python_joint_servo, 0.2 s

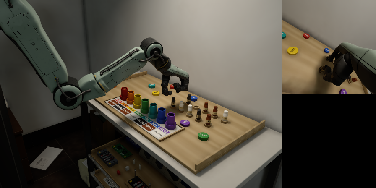R joints -17 15 105 7 -81 -10, 622 218 79, 4 2 -100, 88 48 4, 11, tips 22 35 129, 24 78 131, 8 52 89, -14 48 79. Torso joints 613. Base. Camera 485 -733 528, -1 90 -43, 100 1 0
arm.servo_j([-0.305, 0.260, 1.838, 0.128, -1.419, -0.169])
arm.gripper.move(0.011)
arm.move_thumb(0.022, 0.035, 0.129)
arm.move_index(0.024, 0.078, 0.131)
arm.move_middle(0.008, 0.052, 0.089)
arm.move_ring(-0.014, 0.048, 0.079)
torso.move(0.613)
base.move(0.000, 0.000, 0.000)

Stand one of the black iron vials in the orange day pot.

arm.servo_j([-0.305, 0.258, 1.824, 0.126, -1.396, -0.172])
base.move(0.000, 0.000, 0.001)
